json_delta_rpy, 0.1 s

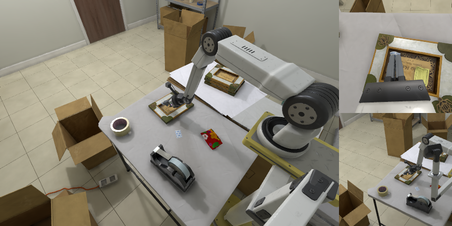R 662 -42 60, 75 16 -64, 20 -98 0, 2. Camera 165 425 763, 46 -46 -76, -71 -70 0

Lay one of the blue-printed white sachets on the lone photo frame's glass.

{"arm": {"position": {"x": 0.0, "y": 0.0, "z": -4.0}, "grip": 0.00}}
